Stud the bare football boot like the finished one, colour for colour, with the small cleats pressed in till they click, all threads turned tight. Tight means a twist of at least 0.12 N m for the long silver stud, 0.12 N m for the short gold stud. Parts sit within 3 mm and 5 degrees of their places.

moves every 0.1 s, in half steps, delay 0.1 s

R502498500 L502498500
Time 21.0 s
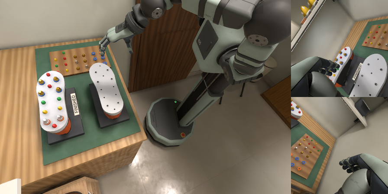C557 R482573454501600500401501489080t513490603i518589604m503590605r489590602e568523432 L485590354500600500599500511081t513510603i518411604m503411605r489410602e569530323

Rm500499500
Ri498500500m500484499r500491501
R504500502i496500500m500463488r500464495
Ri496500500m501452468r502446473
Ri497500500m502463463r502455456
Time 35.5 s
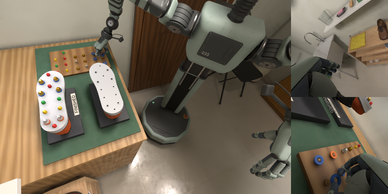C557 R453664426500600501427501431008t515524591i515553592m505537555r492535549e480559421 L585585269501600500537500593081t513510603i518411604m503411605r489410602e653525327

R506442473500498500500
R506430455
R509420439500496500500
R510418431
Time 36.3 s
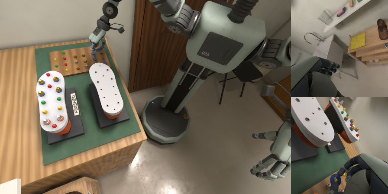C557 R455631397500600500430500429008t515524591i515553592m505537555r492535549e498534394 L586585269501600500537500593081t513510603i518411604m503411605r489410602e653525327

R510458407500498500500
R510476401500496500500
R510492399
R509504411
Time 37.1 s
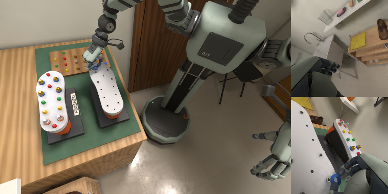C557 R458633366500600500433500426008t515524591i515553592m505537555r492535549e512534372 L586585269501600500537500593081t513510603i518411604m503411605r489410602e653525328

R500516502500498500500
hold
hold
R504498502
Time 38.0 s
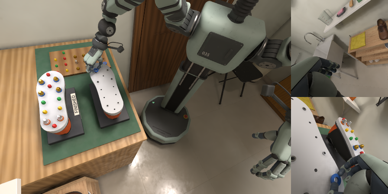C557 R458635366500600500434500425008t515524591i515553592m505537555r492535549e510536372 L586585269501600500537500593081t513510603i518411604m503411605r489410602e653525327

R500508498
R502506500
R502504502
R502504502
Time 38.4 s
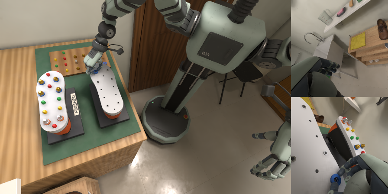C557 R458636365499600500433500426008t515524591i515553592m505537555r492535549e510537371 L586585269501600500537500593081t513510603i518411604m503411605r489410602e653525327

hold
hold
Ri500497499m500501499r500501499
Rt500501500i500499500m500500499r500500499
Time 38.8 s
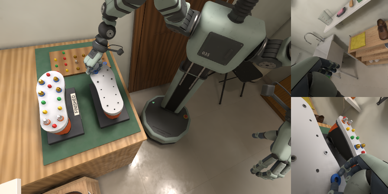C557 R458637365499600500433500426008t515524591i515553592m505537555r492535549e509537371 L586585269501600500537500593081t513510603i518411604m503411605r489410602e653525327

Rt500499500i500501500m500499500r500499500
R502498502m500499501r500499501
Rt500498500i500501500r500500501
Rt500498500i500502500
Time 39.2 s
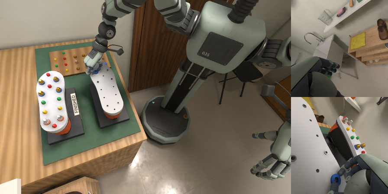C557 R458637365500600500433500426009t514523591i515554592m505536555r492535549e510537371 L586585269501600500537500593081t513510603i518411604m503411605r489410602e653525327

Rt500497500i500505500m500500502r500500502
Rt499494500i499508500m500500504r500499504
R502496502t499495500m500500505r500499504
R502492502t499497500m500500505r500499504
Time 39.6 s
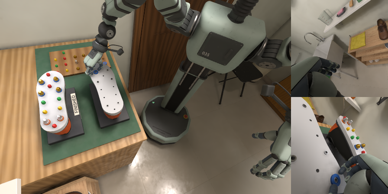C557 R458636366500600500433500426019t514517591i514561592m505536559r492534553e510537371 L586585269501600500537500593081t513510603i518411604m503411605r489410602e653525327

R504488502
R504484502r500500502
hold
hold
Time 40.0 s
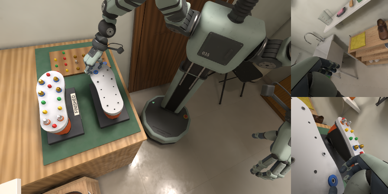C557 R458634365499600500433500426020t513517591i514562592m505536562r492534555e511536371 L586585269501600500537500593081t513510603i518411604m503411605r489410602e653525327

hold
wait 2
R502480504500502500500
R501466512
R499466538500506500500
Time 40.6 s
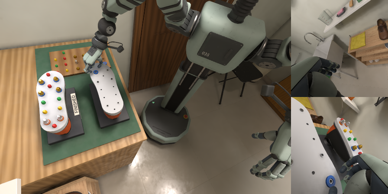C557 R457631366500600500432500427020t513517591i514562592m505536562r492534555e513533372 L586585269501600500537500593081t513510603i518411604m503411605r489410602e653525327

R495476565500508500500
R491488585500510500500
R490500595500510500500
R490514597500510500500e454508552
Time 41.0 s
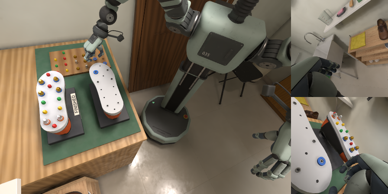C557 R456628383499600500427500432020t513517591i514562592m505536562r492534555e508530383 L586585269501600500537500593081t513510603i518411604m503411605r489410602e653525327

R490528595500510500500
R491542585500510500500
R493556579500510500500
R492560577500510500500
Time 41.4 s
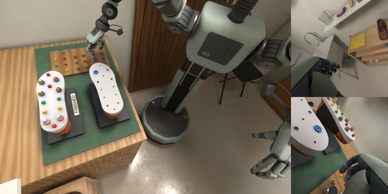C557 R453639405500600500421500438020t513517591i514562592m505536562r492534555e495536396 L586585269501600500537500593081t513510603i518411604m503411605r489410602e653525327

R493560579500512500500
R493556581500512500500
R493552585500510500500
R491548585500510502500
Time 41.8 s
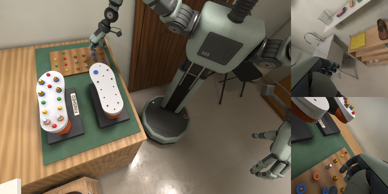C557 R451650421500600500417500444020t513517591i514562592m505536562r492534555e485547411 L586585269501600500537500593081t513510603i518411604m503411605r489410602e653525327

R491548583502512502500
R494548569502510500500
R496544552500510500500
R499536532500508502500
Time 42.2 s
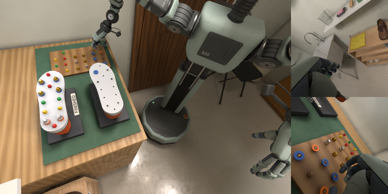C557 R449661437500600501413500451020t513517591i514562592m505536562r492534555e480558422 L586585269501600500537500593081t513510603i518411604m503411605r489410602e653525327

R501530516500506502500
R502520506
R502514500
R502506500
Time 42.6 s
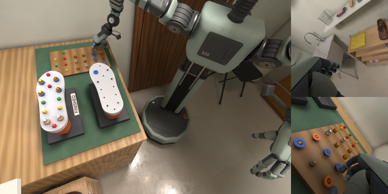C557 R449666438499600501412500453020t513517591i514562592m505536562r492534555e479562425 L586585269501600500537500593081t513510603i518411604m503411605r489410602e653525327

hold
hold
R502508500
R502518500
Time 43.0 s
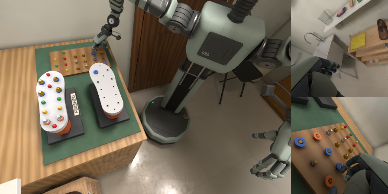C557 R449667438499600501412500453020t513517591i514562592m505536562r492534555e479563426 L586585269501600500537500593081t513510603i518411604m503411605r489410602e653525327

R502520500
R500516500
R502512502
R502508502
